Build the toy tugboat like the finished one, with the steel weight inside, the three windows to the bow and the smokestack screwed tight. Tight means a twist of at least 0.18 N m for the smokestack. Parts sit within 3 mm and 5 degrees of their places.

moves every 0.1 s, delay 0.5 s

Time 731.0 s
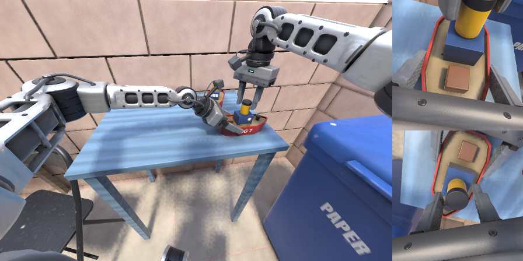C539 R544556350500600500428500569044e574515286 L538574349583555513515501401088e426533317 E515539

R500500500500482499500
hold
hold
hold
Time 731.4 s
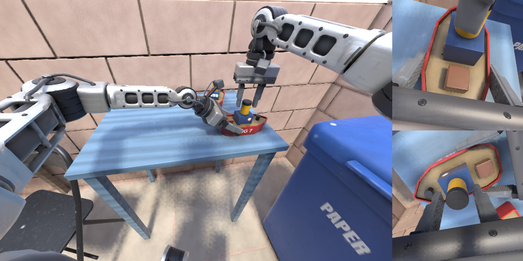C539 R544556350499600500400499505044e574516286 L538574349583555513515501401088e426533317 E515539

R500500500500512500483
R500500500500525500500
R500500500500539500500
R499500500500550500500e500495498
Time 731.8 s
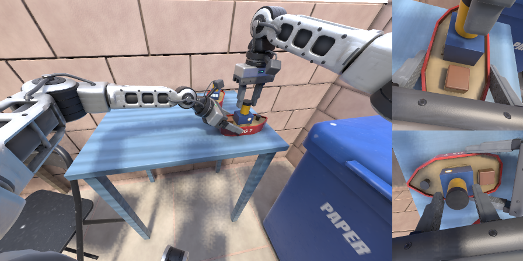C539 R544556350500600500403500474044e573516286 L538574349583555513515501401088e426533317 E515539

R499500500500555500500
R499500500500556500496
R500500500500557500500
R500500500501557500500
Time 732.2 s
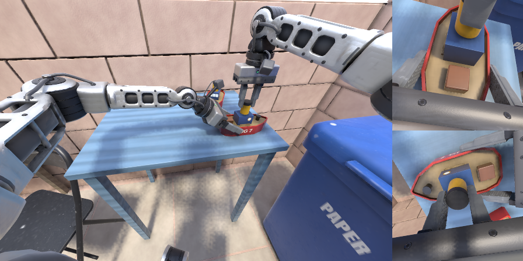C539 R544556350500600500400500499030e573516286 L538574349583555513515501401088e426533317 E515539

R500500500501556500500
R499500500500556500500
R499500500500557500500
R499500500500557500500
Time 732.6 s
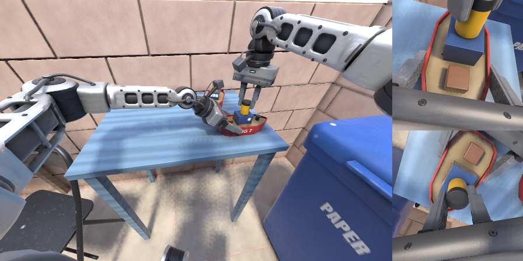C539 R544556350500600500430500571030e573515286 L538574349583555513515500401088e426533317 E515539

R499500500500556500500
R499500500500556500500
R500500500501556500500
R500500501501556500500
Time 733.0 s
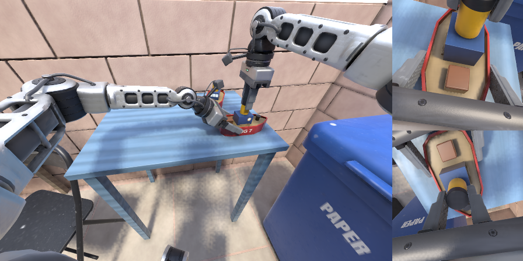C539 R544556350500600500505500600030e573514286 L538574349583555513515500401088e426533317 E515539

R500500501500557500500
R500500501500557500500
R500500500500556500500
R500500500500556500500
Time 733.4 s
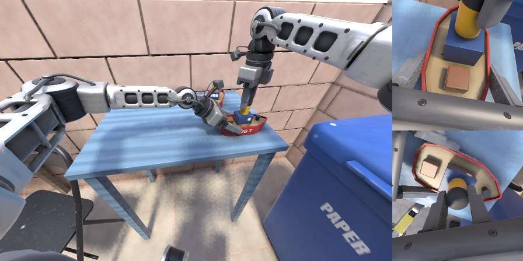C539 R544556350500600500577500564030e573514286 L538574349583555513515500401088e426533317 E515539

R500500500500557500500
R500500500500557500500e499494498
R500500500500556500500
R500500500500556500500
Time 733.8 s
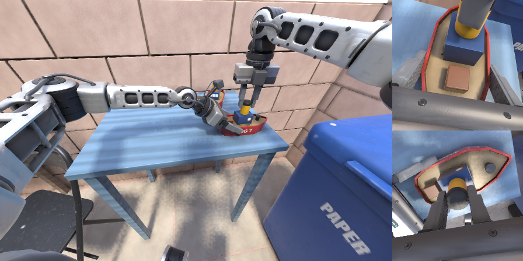C539 R544556350500600500599500487030e573513286 L538574350583555513515500401088e426533317 E515539

R500500500500557500500
R500500500500557500500
R500500500500556500500
R500500500500554500500
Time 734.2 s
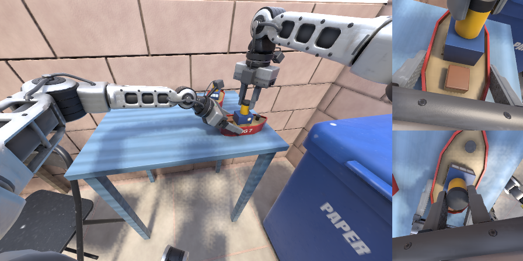C539 R544556350500600500557500418030e573511285 L538574349583555513515501401088e426533317 E515539

R500500500500545500500
R500500500500531500514
R500500500500507500500
R500500500500483500500
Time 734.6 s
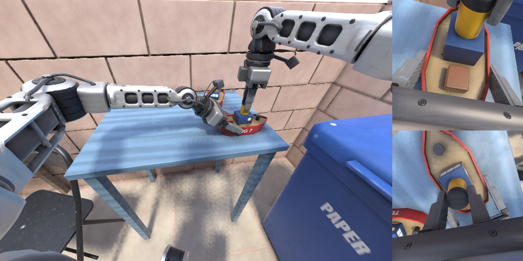C539 R544556350500600500478500402030e573510285 L538574349583555513515501401088e426533317 E515539

R500500500500462500500
R500500500500450500500
R500500500500445500500
R501501500500443500500
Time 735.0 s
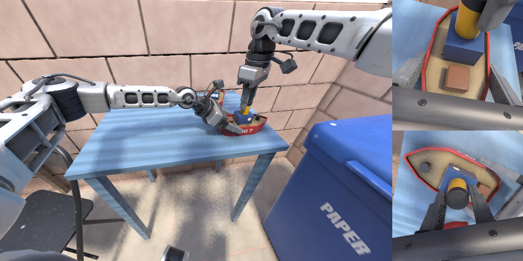C539 R544556350500600500431500428035e572509284 L538574349583555513515501401088e426533317 E515539

R500500500500443500500
R500500500500444500500
R500500500500444500500
R500500500500444500500
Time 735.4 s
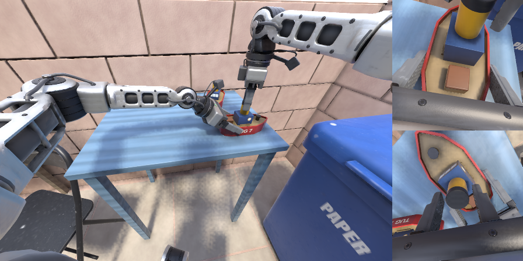C539 R544556350500600500470500404044e573510285 L538574349583555513515501401088e426533317 E515539

R500500500500444500500
R500500500500443500500
R500500500500443500500
R500500500500444500500
